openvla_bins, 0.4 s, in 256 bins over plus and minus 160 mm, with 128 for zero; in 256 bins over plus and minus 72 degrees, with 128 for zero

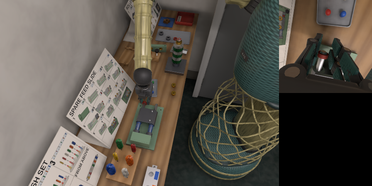R 33 31 1160, 8 47 88, 96 19 -19, 26. Base. Camera 1021, -5 -58 -82

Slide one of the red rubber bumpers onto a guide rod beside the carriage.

126 134 124 128 128 128 45 128 128 128
